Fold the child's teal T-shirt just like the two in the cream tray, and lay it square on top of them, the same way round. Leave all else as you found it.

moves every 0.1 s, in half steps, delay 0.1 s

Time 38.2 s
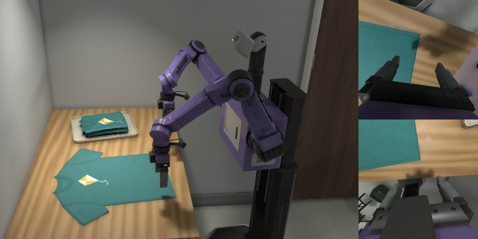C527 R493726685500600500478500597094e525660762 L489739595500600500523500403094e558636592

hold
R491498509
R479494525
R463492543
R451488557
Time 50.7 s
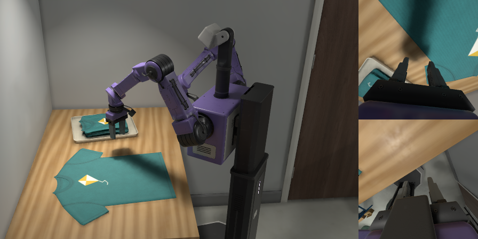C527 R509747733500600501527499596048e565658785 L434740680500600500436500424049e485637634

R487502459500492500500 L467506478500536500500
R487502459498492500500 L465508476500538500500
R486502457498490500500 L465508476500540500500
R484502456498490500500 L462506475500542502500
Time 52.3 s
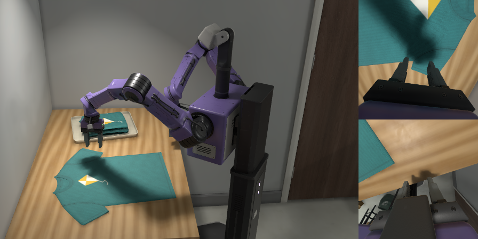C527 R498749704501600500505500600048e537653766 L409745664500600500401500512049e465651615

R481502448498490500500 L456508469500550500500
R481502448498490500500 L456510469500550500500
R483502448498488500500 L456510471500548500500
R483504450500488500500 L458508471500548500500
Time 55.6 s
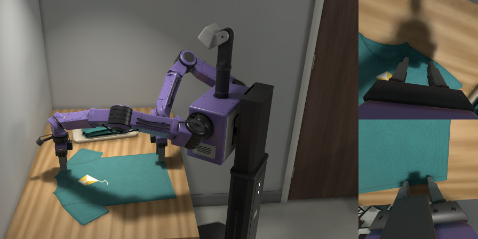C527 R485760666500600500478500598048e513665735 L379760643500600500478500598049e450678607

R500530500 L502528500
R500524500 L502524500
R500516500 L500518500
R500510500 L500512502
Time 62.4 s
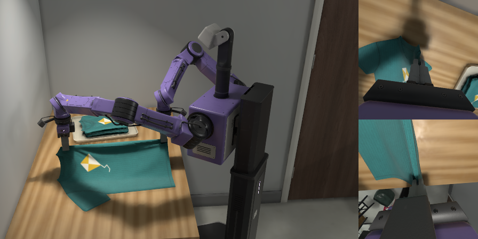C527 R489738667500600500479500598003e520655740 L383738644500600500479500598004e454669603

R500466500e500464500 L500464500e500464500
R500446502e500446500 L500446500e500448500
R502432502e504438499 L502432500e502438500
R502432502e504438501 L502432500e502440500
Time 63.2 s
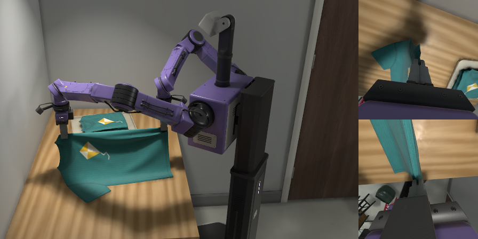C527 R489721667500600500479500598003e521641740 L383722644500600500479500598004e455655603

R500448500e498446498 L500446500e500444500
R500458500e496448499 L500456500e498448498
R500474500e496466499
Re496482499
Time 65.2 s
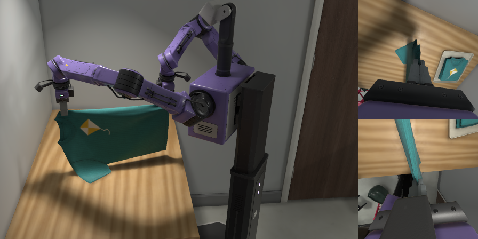C527 R491693671496599513476486596003e529621738 L386694645496599513476486596004e460638596

R503430536523490505500 L514430500521490505500
R502430546525486507500 L516430500523488507500
R497432557527484509500 L516432498527484507500
R496434563527482509500 L518434498527482509500
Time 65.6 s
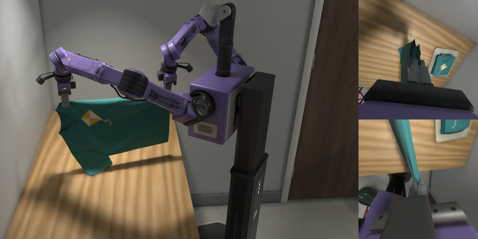C527 R491682677492597525470474592003e534616737 L388682645492597525471474592004e464636590

R493442569528480511500e535482522 L520442495527478509500
R489450574526478511500 L522450495526476511500
R482460583526474511500 L523458493524474511500e534526433
R477466590524470511500 L527466492522472511500e529542430
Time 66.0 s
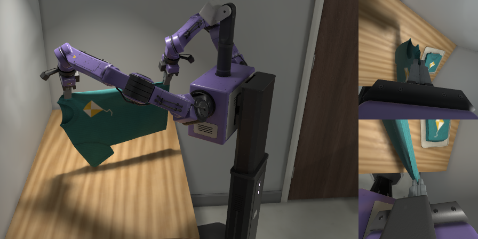C527 R490673688483591537463459583003e540613740 L391673644483591537462459583004e470636581

R472472594522468511500 L531472490519468510500e525556430
R466476597520466512500 L533476490517466510500e524562434
R464482593517468510500 L533482490515468510500e521564443
R466486583515470508500 L531486494513472510500e516562454
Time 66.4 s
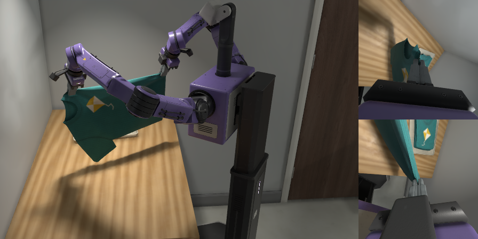C527 R485669703470585543452448570003e543614751 L396669642470586543451448570004e474644569

R475492558509480507500 L522490497509480507500e510544470
L512494498
hold
hold
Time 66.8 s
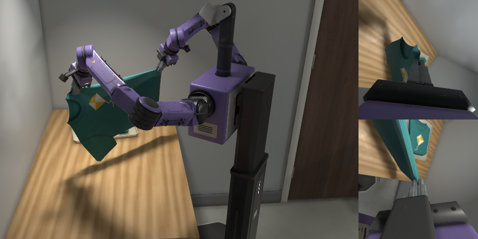C527 R481667712462582543446443562003e545619761 L399667642462582543446443562004e476651563

R500500500502500500500
hold
B500500502
B498500510
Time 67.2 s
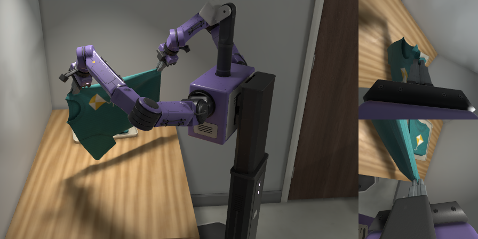C527 R481667712462582544446442562003e545619761 L399667642462582543446443562004e476652563

B495500523
L501500496 B492500539
L503498492 B490500552
R503498494 B487499562
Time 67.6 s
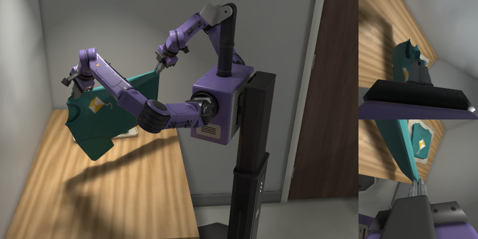C527 R480667706459582540442442557003e541619759 L403668629459582540442443558004e484652558

L503498496502498500500 B485499569
L504498498 B484499575
B484499577
B484499578
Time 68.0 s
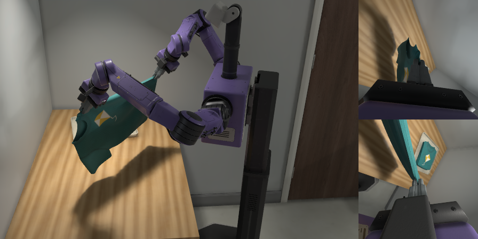C527 R479667685452582531431442544003e528619750 L420667594452582531431443544004e511652542

R500500500500498500500 B485499575
B486499570
R500500502 B487499562
L498498502498500500500 B489499552
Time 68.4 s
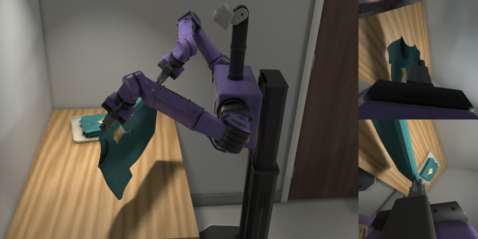C527 R482667664446582520423442528003e516619739 L444667563446582520423443528004e545652531

L499498504 B492499539
B495500525
R497500504 L495502505 B498500511
L493502505
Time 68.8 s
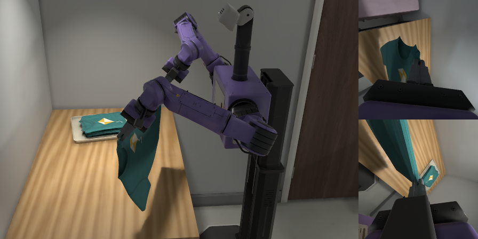C527 R486667655444582515421442520003e510619731 L458667550444582514421443521004e564652529

hold
R498500502500502500500
L502498500
hold
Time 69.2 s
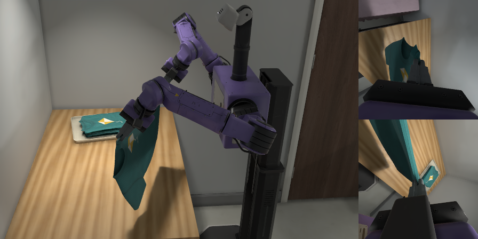C527 R485667655444582515421442521003e510619731 L457667551445582514421443521004e565652529

R502500500500500500500
hold
R500500502
hold
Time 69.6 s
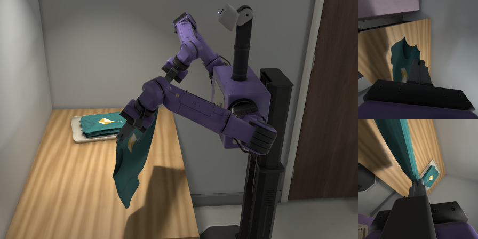C527 R485667655444582515421442521003e510619731 L457667550445582514421443521004e565652529

hold
hold
hold
hold
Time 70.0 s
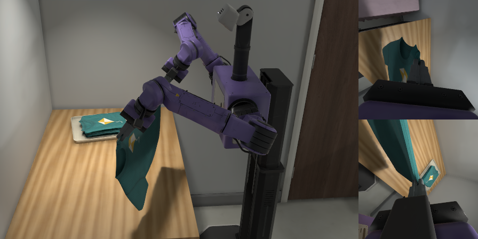C527 R485667655444582515421442521003e510619731 L457667550445582514421443521004e565652529

hold
hold
hold
hold
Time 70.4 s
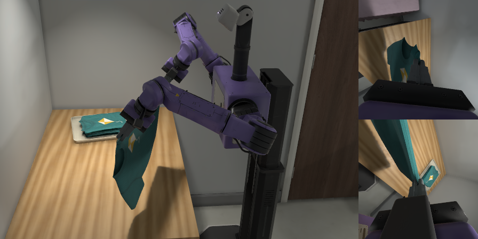C527 R485667655444582515421442521003e510619731 L457667550445582514421443521004e565652529

hold
hold
hold
hold
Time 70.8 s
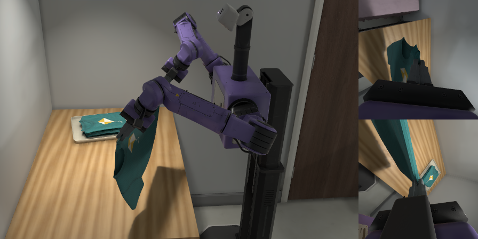C527 R485667655444582515421442521003e510619731 L457667550445582514421443521004e565652529

hold
hold
hold
hold
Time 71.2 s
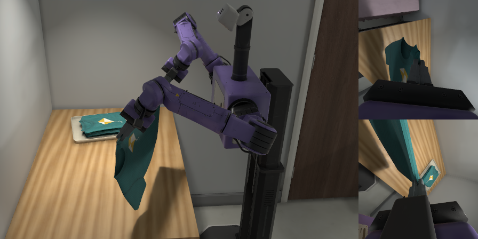C527 R485667655444582515421442521003e510619731 L457667550445582514421443521004e565652529

hold
hold
hold
hold
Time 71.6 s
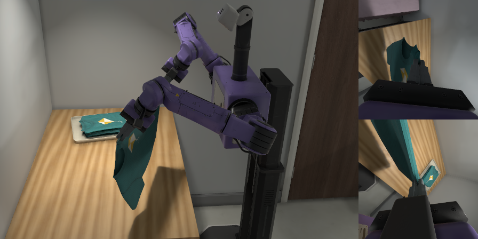C527 R485667655444582515421442521003e510619731 L457667550445582514421443521004e565652529

hold
R492500503 L496500502
R481500507500498502500 L491500505500498502500
R467500512500496502500 L485500508e488498502
R458500516501494504500 L479500511502496504500e486498502
R448500521502494504500 L473500511502494504500e482498502
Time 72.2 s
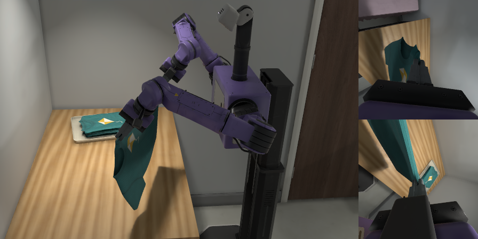C527 R482667656444581514421442520003e509620732 L456667551444582514421442520004e564651529

R438500522503492506500 L468498514503492506500e480494505
R428500523503492506500 L462498517501490508500e476494505
R421500526501490508500 L458500517501488508500e472494506
R411500528501488508500 L452500520501488508500e469490508
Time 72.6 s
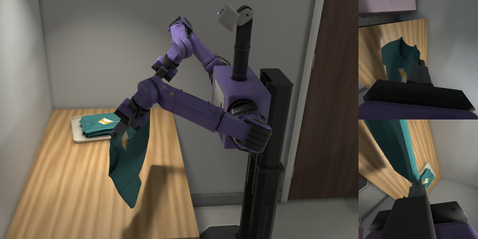C527 R472667659441580513422440516003e506625736 L450667553441580512422440516004e561650530

R405500530501488510500 L448500521501488508500e467486510
R399500529501488510500 L444500521501488510500
R393500530501488510500e468562530 L440500522501488510500
R389500528501486510500e469564526 L436500522502488512500
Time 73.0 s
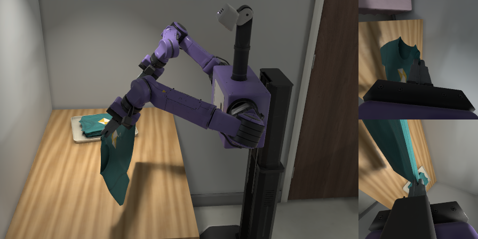C527 R457667664437577509424436511003e500633742 L442668556437577509424436511004e556648531

R384500527501486510500e469566524 L432500523502486512500
R381500527502486512500e472562518 L428500523502486512500
R378500526502488512500e475558511 L426500522502486512500
R378500524500488512500e479554507 L424500520500488512500
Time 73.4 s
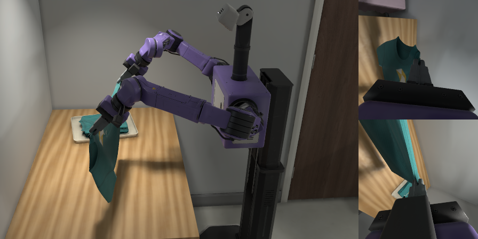C527 R438668668433574505426432505003e495643745 L431668560432573504427432505004e549644535

R378500520500488512500e480548499 L422498518500488512500e447472541
R379500517500488512500e481544496 L419500516500490512500
R379502515500490514500e480538486 L419502514500490512500
R383504513500490514500e482534482 L419504514500490512500
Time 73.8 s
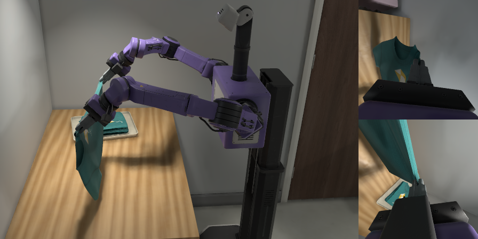C527 R419668672428570500430428500003e492651745 L418668563428569500431428500004e540639541

R384504511500490512500e481530474 L421506512499490510500
R388506508500490512500e482528472 L423508510499490510500
R394506508500492512500e484524468 L423508510499492510500
R400508507500492512500e483522464 L427508509499492510500
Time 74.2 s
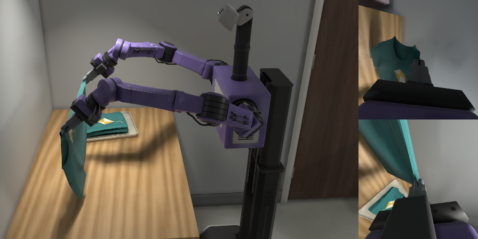C527 R400669674425566497435424497003e489656742 L406669565424565496435424497004e530638548

R406506504497492510500e483518458 L428508507499494510500
R411506501497494510500 L434508504499494510500
R417506500499494508500 L438508502499494508500
R427508499499496508500 L444508501501496508500
